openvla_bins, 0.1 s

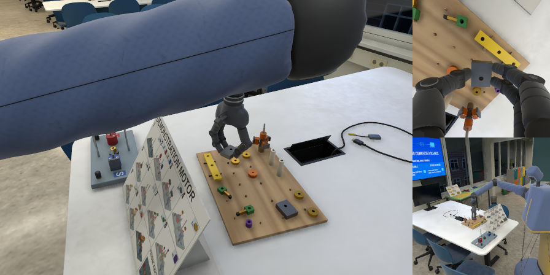R 79 39 920, -1 82 58, -75 -39 53, 34, tips 0 -29 176, 15 28 178, -15 28 178. Base. Camera 650, -1 -83 -56

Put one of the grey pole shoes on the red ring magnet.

114 118 137 128 121 123 33 128 128 128 128 128 128 128 128 128 128 128 128
